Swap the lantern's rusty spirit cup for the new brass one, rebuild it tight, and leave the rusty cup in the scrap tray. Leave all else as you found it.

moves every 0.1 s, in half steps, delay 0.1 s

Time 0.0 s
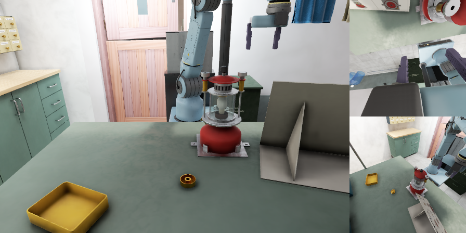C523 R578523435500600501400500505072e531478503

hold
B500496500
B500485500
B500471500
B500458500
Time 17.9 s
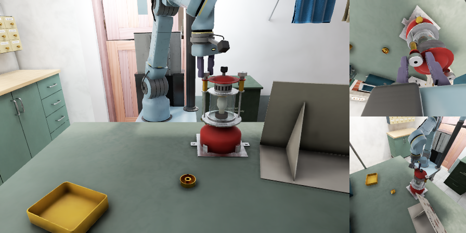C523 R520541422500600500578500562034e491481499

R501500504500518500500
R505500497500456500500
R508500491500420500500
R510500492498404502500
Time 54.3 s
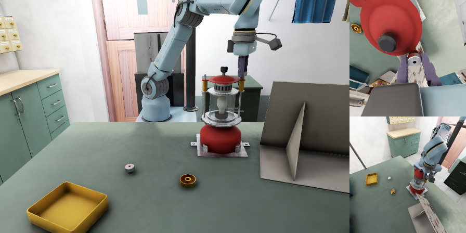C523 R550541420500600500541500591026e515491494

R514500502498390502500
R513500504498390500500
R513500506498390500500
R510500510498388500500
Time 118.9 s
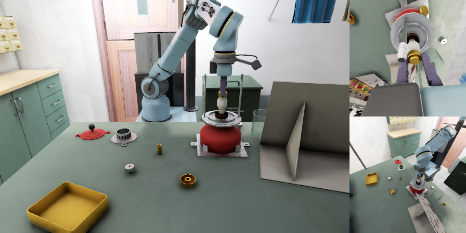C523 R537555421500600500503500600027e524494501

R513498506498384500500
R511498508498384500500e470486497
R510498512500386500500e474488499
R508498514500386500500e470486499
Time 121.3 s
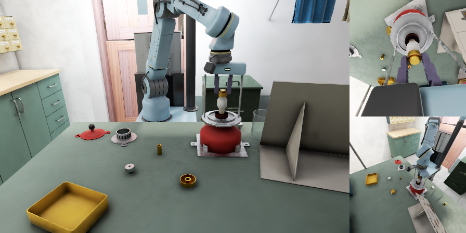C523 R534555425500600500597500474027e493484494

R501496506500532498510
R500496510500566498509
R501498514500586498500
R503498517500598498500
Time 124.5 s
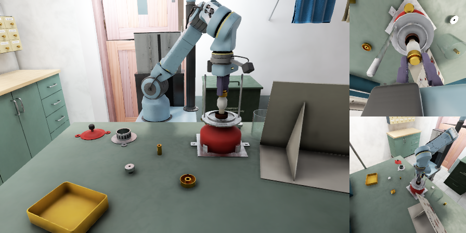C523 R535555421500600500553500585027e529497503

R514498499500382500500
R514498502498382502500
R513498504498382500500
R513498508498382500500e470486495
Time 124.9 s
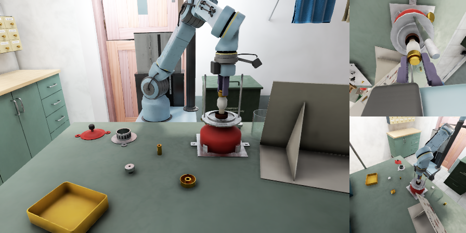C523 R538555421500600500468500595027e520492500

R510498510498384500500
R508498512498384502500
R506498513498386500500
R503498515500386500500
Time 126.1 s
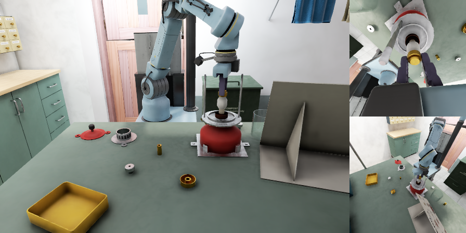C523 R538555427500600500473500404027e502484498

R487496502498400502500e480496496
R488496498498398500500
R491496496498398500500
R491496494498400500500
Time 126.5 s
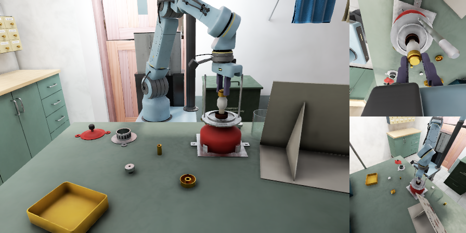C523 R535555427500600500549500413027e497483497

R493496493498402500500
R495496493498412500500
R497496493500430500500
R498496498500462500500
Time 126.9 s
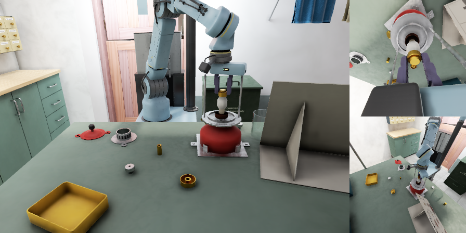C523 R534555425500600500593500464027e494484495

hold
hold
R501496506500532500510
R500496510500566500509
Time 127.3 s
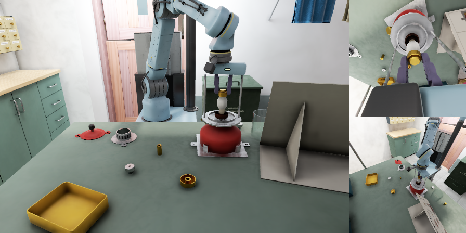C523 R534555425500600500596500471027e493484494

R504498513500588498500
R506502513500596498500e517496519
R508502512500600500500
R513500508500602500500
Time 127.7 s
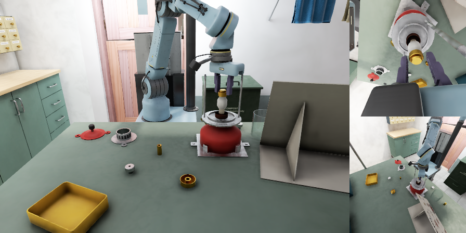C523 R535555428500600500557500418036e495483497

R514500502502600498500
R514500500502600498500
R514500499500604500500
R515500495500604500500
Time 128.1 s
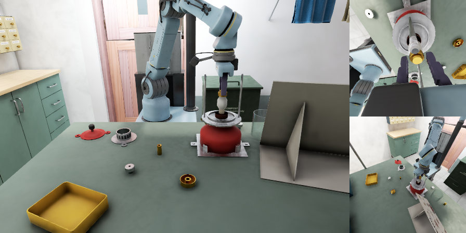C523 R538555428500600500483500401036e499483499

R516500493502604500500e530510501
R512502490502606500500e533512500
R510500488500606500500e528510501
R505500485500608498500e529512499
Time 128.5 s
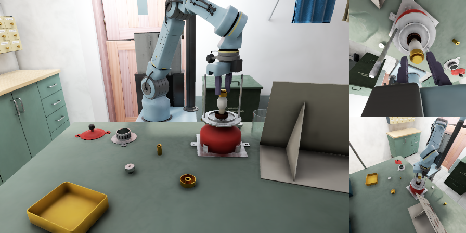C523 R541555427500600500418500443036e505485499

R505502485502610498500
R501502484502612500500
R497500481502616500500
R493500484500614498500
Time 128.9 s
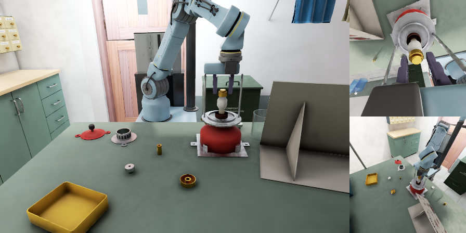C523 R541555423500600500403500525036e511488499

R490500486500614500500e532514504
R488500490502614500500e536516504
R485502491502616500500e534516504
R481502495502618498500e531514508
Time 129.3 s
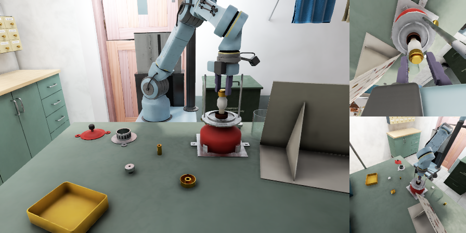C523 R539555420500600500458500591036e518491499

R482502499500614498500
R483500503500614500500
R486500508502616500500
R490502510502606500500
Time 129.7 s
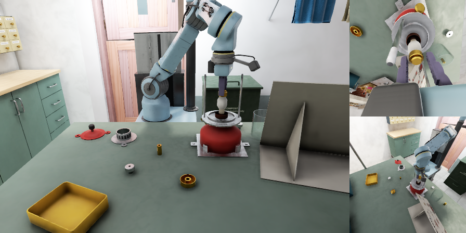C523 R535555420500600500544500590036e525494501

R492502511500588500481e540524515
R499500506500538500500
R504500499500472500500
R507500493500424500500
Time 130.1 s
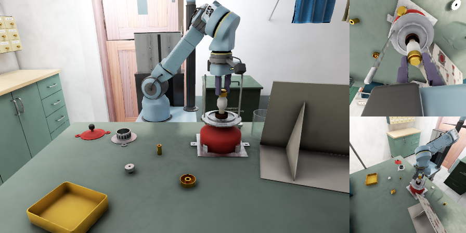C523 R534555422500600500578500562028e532498504

R511498494500398500500
R513498496498386500500
R514498499498384500500
R514498502498386500500
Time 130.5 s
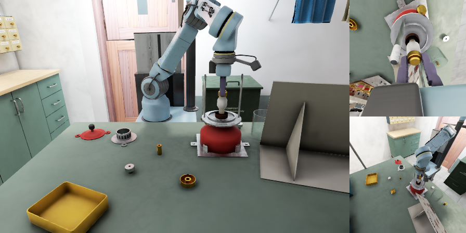C523 R537555421500600500512500599027e524493501

R513498504498382500500
R513498508498384500500e472486495
R512498510498384500500
R508498514498384500500
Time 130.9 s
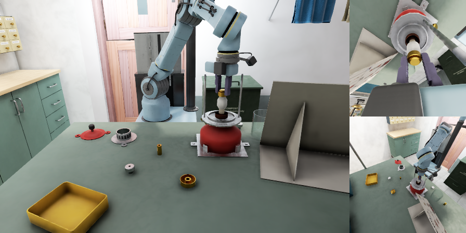C523 R539555421500600500430500572027e516490499

R505498515498384500500
R503498515498386500500
R499498516500388500500
R497498516500388500500
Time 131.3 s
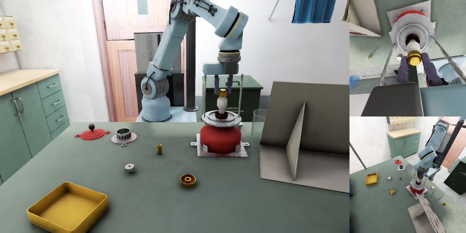C523 R540555424500600500400500493027e510487498

R494498513500392500500
R492498513498396502500e479492504
R490498510498394502500e481492505
R488498508500396502500
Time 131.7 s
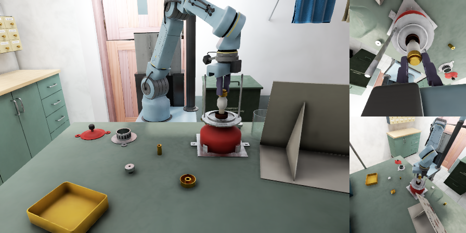C523 R539555426500600500438500421027e504485498

R487496506500396502500
R487496504498400502500
R487496502498400502500
R488496498498398502500
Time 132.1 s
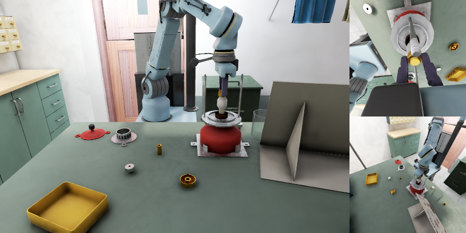C523 R537555427500600500511500401027e499484498

R489496496498398500500
R491496494498400500500
R493496493498404500500
R495496493498412500500
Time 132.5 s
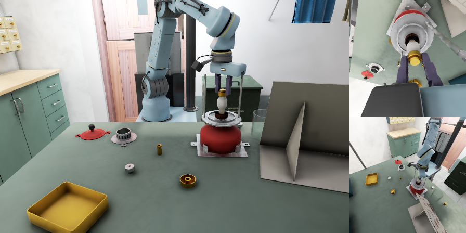C523 R535555426500600500578500437027e495483495

R497496493500430500500
R498496498500464500500
hold
hold
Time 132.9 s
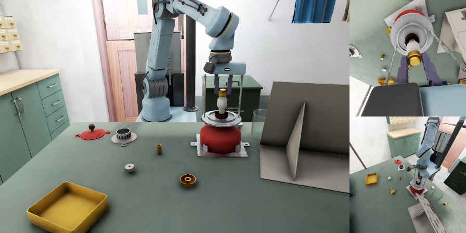C523 R534555425500600500596500474027e493484494

R501496506500532500510e508498510
R500498510500566498509
R504498513500586498500
R504502511500596500500
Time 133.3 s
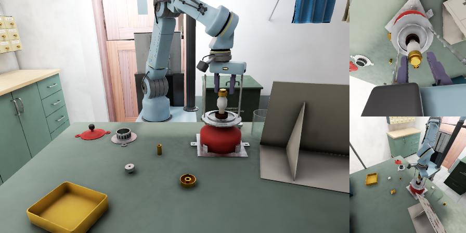C523 R534554426500600500583500445036e494483495

R510500512500602500500
R511500508500600498500
R514500502502600498500e523502508
R516500501502600500500
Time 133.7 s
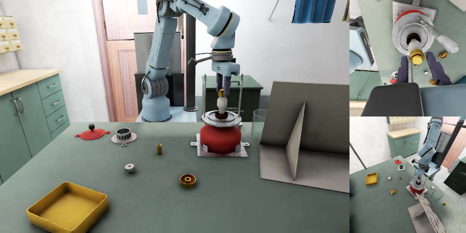C523 R536555428501600500521500402036e496483498

R516502499500600500500
R513502496500604500500
R514500492502606500500
R514500488502608498500
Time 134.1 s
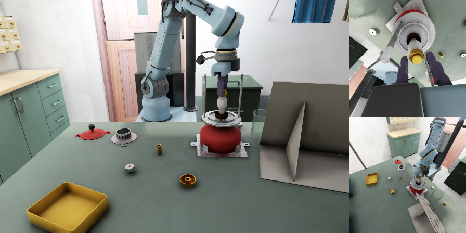C523 R539555428500600500447500415036e501484499

R510500488500608498500e530512501
R506500487500606500500e532512502
R505500485502606500500e531514497
R499502482502612500500e531514495
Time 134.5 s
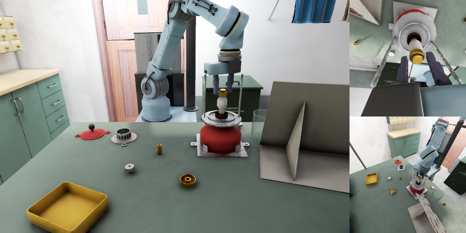C523 R542554425500600500402500481036e508486499

R497502481502616500500e531514497
R493500484500618498500e531514499
R490500486500616498500
R488500490502616500500
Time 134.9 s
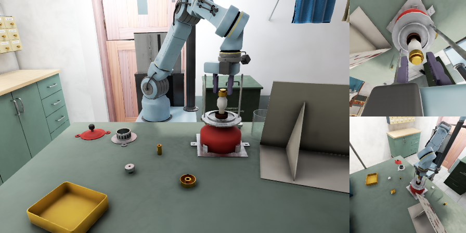C523 R540555421500600500423500564036e514489498

R483502491502616500500
R483502495500616500500
R482500499500614500500e535516510
R483500503502616498500e540518513
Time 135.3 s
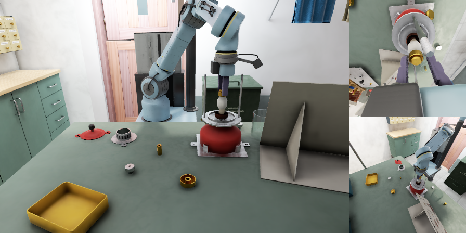C523 R537555420500600500501500600036e520492500

R486502508502616498500
R488502510500606500500
R494502509500588500481
R499500506500538500500
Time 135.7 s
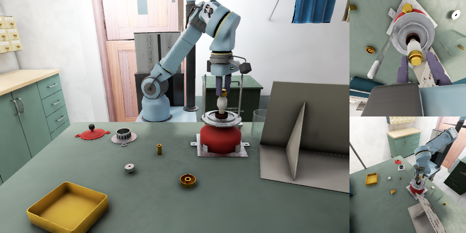C523 R534555421500600500574500567036e529496503

R504500499500472500500
R507498495500424500500
R509498496500396500500
R511498496498384500500
